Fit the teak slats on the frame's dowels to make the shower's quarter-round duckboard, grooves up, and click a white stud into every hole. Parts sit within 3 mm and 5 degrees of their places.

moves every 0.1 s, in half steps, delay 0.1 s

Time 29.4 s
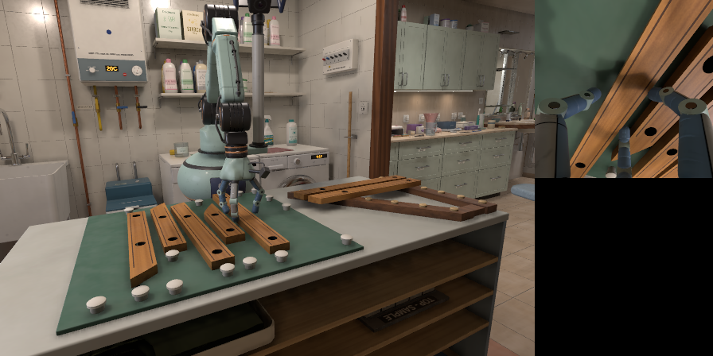C512 R478566452500600500409499458075t500455646i539523646m461523647e466434503

hold
hold
R498500500
hold
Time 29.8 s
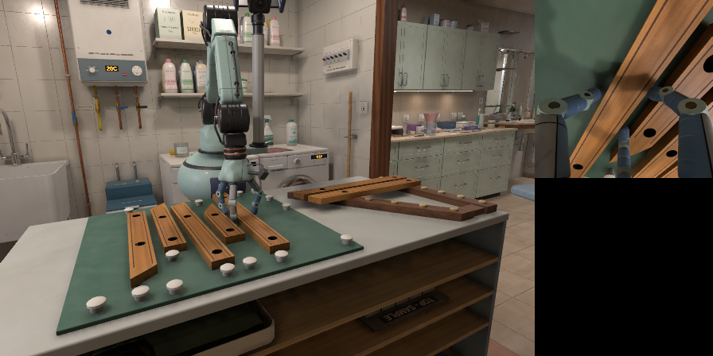C512 R478567451500600500409500458075t500455646i540522646m461523647e466435503

hold
Rt500511500i491495500m508495500
Ri490495500m510494500
Ri491495500m509495500
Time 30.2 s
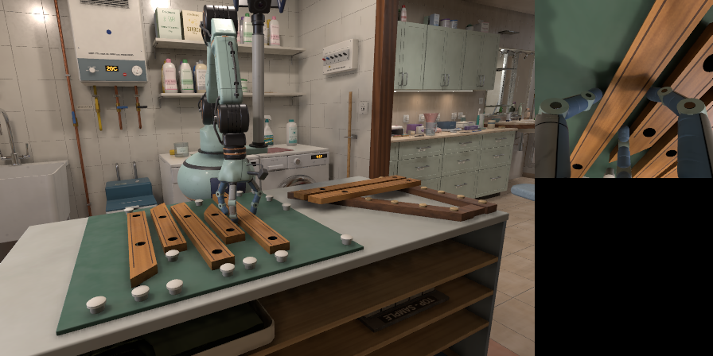C512 R478567451500600500409500458066t500459647i536520646m464521647e466435503

Rt500510499i493496500m506496499
Rt500514499i492494500m508494499
Rt500518497i491492499m509492498
Rt500521495i492489498m509490497
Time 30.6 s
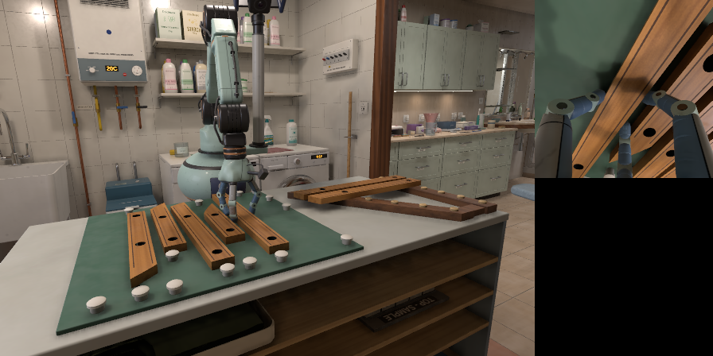C512 R478567451500600500409500458057t500463648i529520647m470520647e466435503

Rt500523493i493486497m508486497
Rt500524491i495483495m507483495
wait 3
R500490500
R502478500
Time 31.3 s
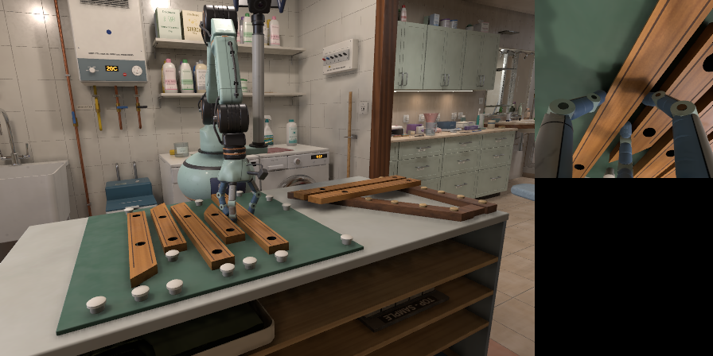C512 R477567451500600500409500458054t500464648i529520647m472520647e466435503

R504454503
R509434508500496500500
R530438525500484500500
R554460543502472502500
